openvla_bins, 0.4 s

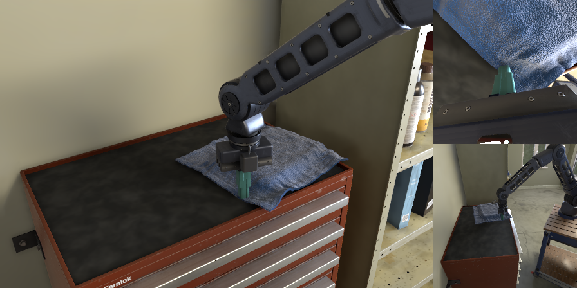R 60 105 918, 2 88 47, 97 -13 21, 0. Camera 1496, -2 -89 -46

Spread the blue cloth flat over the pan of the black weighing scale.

128 119 123 128 128 128 0
